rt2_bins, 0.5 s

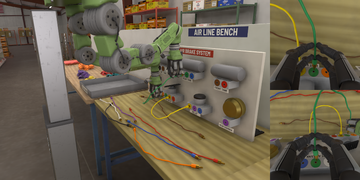R 564 -1 1089, 3 0 -100, 5 100 0, 0, tips 19 -7 148, 18 8 148, -18 8 148, -18 -9 148. L 567 216 895, 4 0 -100, -4 100 0, 3, tips 19 9 148, 18 -9 148, -18 -9 148, -18 9 148. Base. Camera -171 -977 1360, 41 86 -28, 90 -44 -4

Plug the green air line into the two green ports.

0 129 127 127 128 128 128 255 128 128 128 128 128 128 128 128 128 128 128 128 129 128 127 128 128 128 255 128 128 128 128 128 128 128 128 128 128 128 128 128 128 128
